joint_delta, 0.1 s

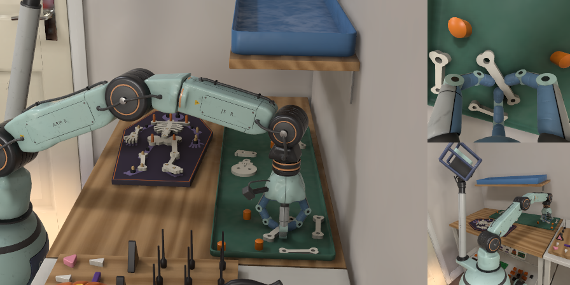R joints 15 44 44 4 79 -103, 648 -162 3, 0 0 -100, 5 100 0, 18, tips 0 -16 132, 17 10 132, -14 7 132. Torso joints 28. Base. Camera 559 -1441 745, -5 92 -38, 100 5 1

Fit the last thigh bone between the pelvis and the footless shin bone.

R500493501500506501498t500499500i498499500m502500499 B500500500
